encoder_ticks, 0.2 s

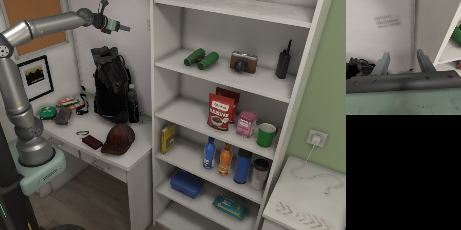R joints 7 -10 -8 97 11 26 -13, 561 -131 754, 91 -15 -38, -16 -99 0, 59. Torso joints 590. Base. Camera -531 -1089 1162, 72 44 -54, 53 -85 3
2128,1939,1954,3147,2176,2340,1894,59,590,0,0,2048

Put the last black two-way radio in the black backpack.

2132,1930,1943,3151,2183,2327,1891,59,590,0,0,2048
